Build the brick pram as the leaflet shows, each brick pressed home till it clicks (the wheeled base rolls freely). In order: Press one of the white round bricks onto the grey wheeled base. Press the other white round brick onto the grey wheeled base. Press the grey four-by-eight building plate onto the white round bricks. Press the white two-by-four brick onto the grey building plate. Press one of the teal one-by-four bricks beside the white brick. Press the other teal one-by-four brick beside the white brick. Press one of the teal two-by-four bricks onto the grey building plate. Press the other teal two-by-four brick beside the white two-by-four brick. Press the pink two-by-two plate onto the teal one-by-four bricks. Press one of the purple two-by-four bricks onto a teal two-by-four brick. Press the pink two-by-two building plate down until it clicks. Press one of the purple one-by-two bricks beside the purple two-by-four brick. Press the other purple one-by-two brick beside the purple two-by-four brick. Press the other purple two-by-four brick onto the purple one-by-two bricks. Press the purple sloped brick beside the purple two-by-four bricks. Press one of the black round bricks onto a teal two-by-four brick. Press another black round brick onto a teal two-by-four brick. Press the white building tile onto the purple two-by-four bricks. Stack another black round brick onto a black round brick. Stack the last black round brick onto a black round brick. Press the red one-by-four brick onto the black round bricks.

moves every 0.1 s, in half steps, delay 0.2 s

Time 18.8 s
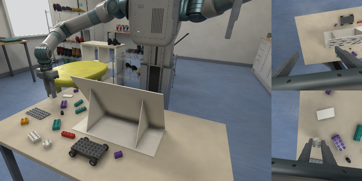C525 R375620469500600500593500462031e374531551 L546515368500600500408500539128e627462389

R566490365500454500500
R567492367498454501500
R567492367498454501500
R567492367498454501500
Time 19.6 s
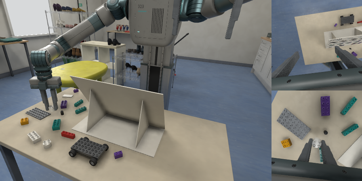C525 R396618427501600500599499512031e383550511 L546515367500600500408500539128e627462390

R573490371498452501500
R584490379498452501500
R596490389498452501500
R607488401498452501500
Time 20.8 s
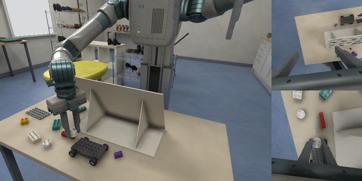C525 R443614378500600501561500579031e414548458 L546515367500600500408500539128e627462390

R587528465499470498500
R553536480499482498500
R525530492
R508518498
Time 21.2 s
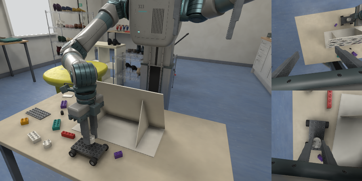C525 R462615370500600500543500590031e428546447 L546515367500600500408500539128e627462390

hold
hold
R499498503
hold
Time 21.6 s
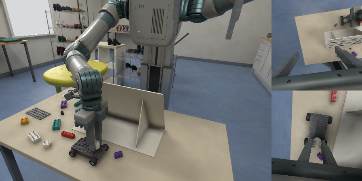C525 R466619368500600500539500592031e431547446 L546515367500600500408500539128e627462390

hold
hold
hold
R497498504
hold
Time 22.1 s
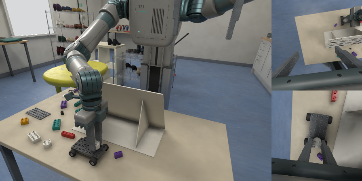C525 R466619368500600500539500592031e431547446 L546515367500600500408500539128e627462390

hold
Re498486492
Re489470488
Re481452480
Re478444478
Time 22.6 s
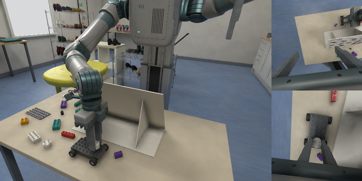C525 R466619368500600500539500592031e431547447 L546515367500600500408500539128e627462390

Re479438477
Re483438475
Re487436475
Re492436475
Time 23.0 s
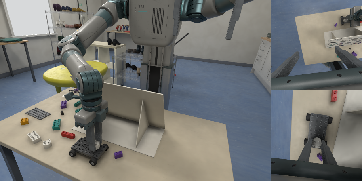C525 R466619368500600500539500592031e427539444 L546515367500600500408500539128e627462390

Re496436475
Re501438475
Re506436472
Re511438472
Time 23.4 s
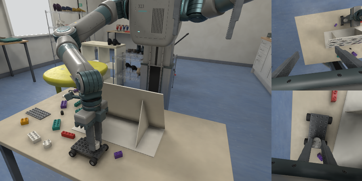C525 R466619368500600500539500592031e424529440 L546515367500600500408500539128e627462390

hold
R497496504e511472486
hold
hold
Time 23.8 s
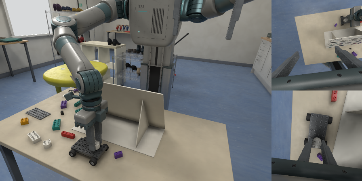C525 R466619368500600500539500592031e425519436 L546515367500600500408500539128e627462390

hold
hold
R501502502
R503504501
R503506501
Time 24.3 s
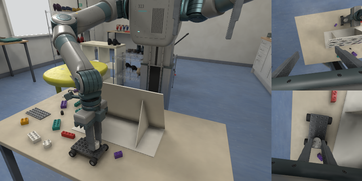C525 R465619368500600500539500592031e425517436 L546515367500600500408500539128e627462390

R503504501
R501504502
hold
R499502503
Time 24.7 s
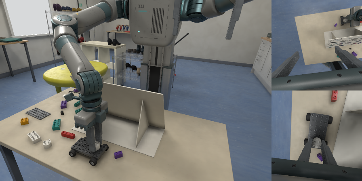C525 R466620368500600500539500592031e426518436 L546515367500600500408500539128e627462390

R499502503
R499506503
R499510503
hold
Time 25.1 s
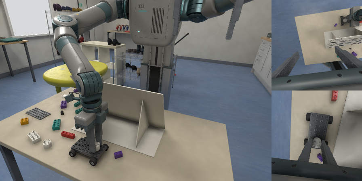C525 R466621368500600500539500592031e426518436 L546515367500600500408500539128e627462390

hold
hold
hold
hold
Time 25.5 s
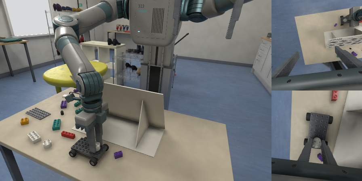C525 R466621368500600500539500592031e426519436 L546515368500600500408500539128e627462390

hold
hold
hold
hold
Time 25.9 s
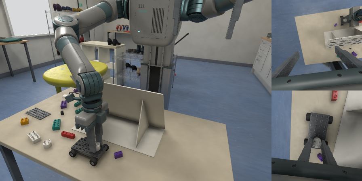C525 R466621368500600500539500592031e426519436 L546515367500600500408500539128e627462389

hold
hold
hold
hold
